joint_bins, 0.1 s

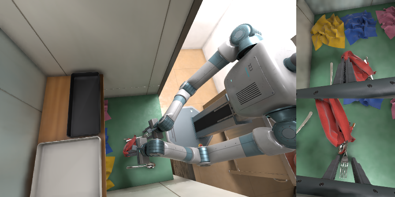R joints 22 -8 -45 88 -3 -91 37, 571 101 819, 37 6 -93, 16 -99 0, 41. L joints 23 7 -12 101 6 -92 13, 696 212 911, 50 0 -86, 0 -100 0, 3. Torso joints 848. Base. Camera 696 257 1850, -16 -38 -91, -98 13 12

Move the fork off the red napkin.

128 128 128 128 128 128 128 2 128 128 128 128 128 128 128 7 128 128 128 128
